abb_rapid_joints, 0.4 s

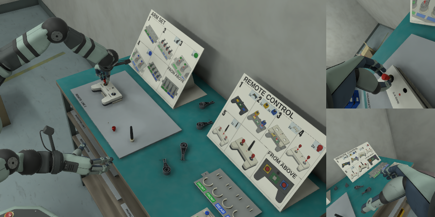R joints 144 58 45 134 29 28 34, 511 -129 263, 41 82 -40, 86 -50 -13, 81, tips 13 -10 103, 18 89 104, 3 90 105, -11 90 102. L joints 124 16 -11 84 48 -40 75, 437 500 64, -1 0 -100, 59 -81 0, 23, tips 12 -22 104, 20 -57 106, 5 -57 105, -8 -34 55. Torso joints 685. Base. Camera 715 -875 1099, -1 75 -66, 100 1 0
T_ROB_R: MoveAbsJ [144.2,57.5,45.4,134.3,28.5,28.1,34.4], vmax, fine, tool0;
T_ROB_R: g_MoveTo 80.6;
T_ROB_R: Set_thumb [12.5,-10.3,103.3];
T_ROB_R: Set_index [17.8,89.0,104.3];
T_ROB_R: Set_middle [3.3,89.6,105.3];
T_ROB_R: Set_ring [-10.6,89.9,102.2];
T_ROB_L: MoveAbsJ [124.3,15.8,-11.3,83.8,47.8,-40.2,75.3], vmax, fine, tool0;
T_ROB_L: g_MoveTo 22.8;
T_ROB_L: Set_thumb [12.4,-21.7,104.2];
T_ROB_L: Set_index [19.9,-57.2,105.8];
T_ROB_L: Set_middle [4.9,-56.9,105.4];
T_ROB_L: Set_ring [-8.3,-33.8,55.2];
Set_torso [685.2];
Set_base [0.0,0.0,0.0];

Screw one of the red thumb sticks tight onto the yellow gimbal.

T_ROB_R: MoveAbsJ [144.3,57.6,45.4,134.4,28.6,28.1,34.5], vmax, fine, tool0;
T_ROB_L: MoveAbsJ [104.2,17.2,-21.4,47.7,57.0,-88.8,91.7], vmax, fine, tool0;
T_ROB_L: g_MoveTo 22.4;
T_ROB_L: Set_thumb [11.6,-22.4,104.2];
T_ROB_L: Set_index [19.9,-57.3,105.8];
T_ROB_L: Set_middle [4.9,-57.0,105.4];
T_ROB_L: Set_ring [-8.3,-33.8,55.3];
